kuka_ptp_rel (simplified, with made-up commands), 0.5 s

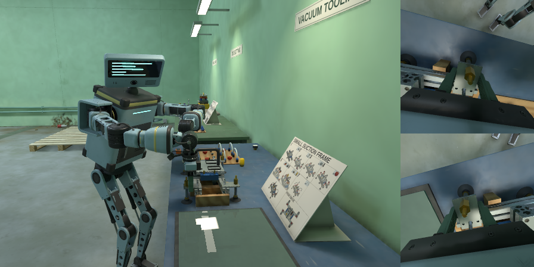R joints 101 33 -83 58 83 -88 -5, 630 -303 74, 0 1 -100, -50 86 1, 47. L joints 108 12 -96 93 -93 84 -68, 452 -2 74, 0 2 -100, -51 86 2, 47. Torso joints 459. Base. Camera 1125 -1232 529, -42 88 -20, 90 43 -1

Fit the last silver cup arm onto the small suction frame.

R: PTP_REL {A1 0.04, A2 -0.27, A3 0.02, A4 -0.43, A5 -0.12, A6 0.04, A7 -0.20}
R: GRIP(66.4)
L: PTP_REL {A1 -0.17, A2 -0.01, A3 -0.19, A4 -0.16, A5 -0.27, A6 -0.19, A7 -0.12}
L: GRIP(66.4)
